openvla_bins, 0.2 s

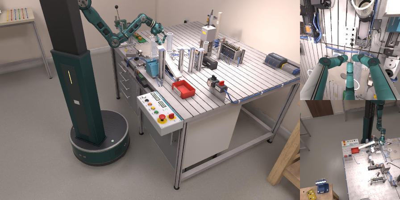R 87 -456 1752, 33 68 66, -94 26 20, 14, tips 0 -15 152, 13 8 152, -13 8 153. Base. Camera 887, -1 -79 -61

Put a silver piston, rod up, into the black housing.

157 131 138 120 112 148 25 128 128 128 128 128 128 128 128 128 128 128 128
